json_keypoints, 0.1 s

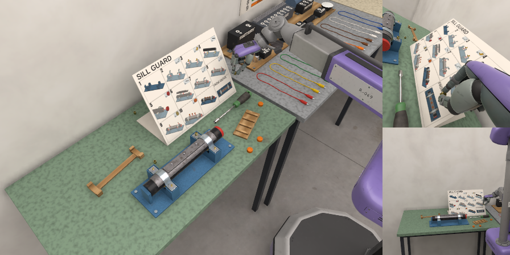R 722 -44 142, 9 24 -97, 65 72 24, 0, tips 15 42 122, 16 63 122, 6 34 73, -8 29 64, -17 31 56. Base. Camera 198 811 929, 45 -48 -75, -75 -66 -2
{"arm": {"points": [712.0, -73.8, 258.1, 715.8, -51.7, 139.8, 728.8, -37.2, 144.6], "thumb": [15.4, 42.2, 122.0], "index": [15.6, 62.7, 122.2], "middle": [6.4, 34.1, 73.2], "ring": [-7.9, 29.0, 64.3], "little": [-17.1, 30.8, 56.5]}, "base": [0.0, 0.0, 0.000]}

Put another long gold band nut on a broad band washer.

{"arm": {"points": [682.8, -11.6, 261.4, 686.2, 3.3, 141.9, 698.0, 19.4, 146.0], "thumb": [16.6, 51.6, 118.2], "index": [16.5, 54.5, 120.4], "middle": [6.9, 33.2, 70.8], "ring": [-8.2, 29.3, 63.1], "little": [-16.7, 30.8, 57.2]}, "base": [0.2, 0.0, 0.000]}
